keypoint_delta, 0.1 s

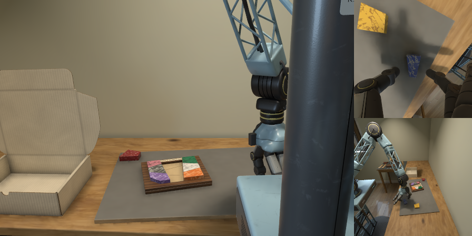R 233 475 796, 1 100 -4, 32 -5 -95, 66, tips 0 -46 176, 30 125 157, 0 43 178, -30 122 159. Base. Camera 544, -2 33 94, 100 5 0

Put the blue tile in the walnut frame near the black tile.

R502504499501500496498500505t500504500i500500500m500497500r500503498 B500500500
